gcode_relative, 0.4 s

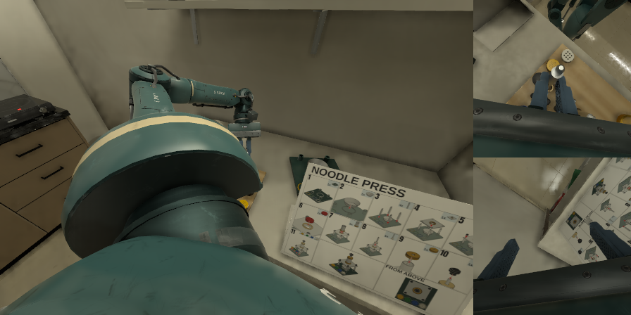R 407 -91 361, 0 0 -100, 0 100 0, 110. L 273 482 182, -21 -61 -77, -95 31 1, 12. Base. Head 66 42. Camera 63 77 590, 30 69 -66, 92 -40 0

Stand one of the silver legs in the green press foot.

T2 G91 G1 X0.0 Y0.0 Z0.0 A0.0 B0.0 C0.0 S0.0
M100 (base) 7.6 -1.3 0.0
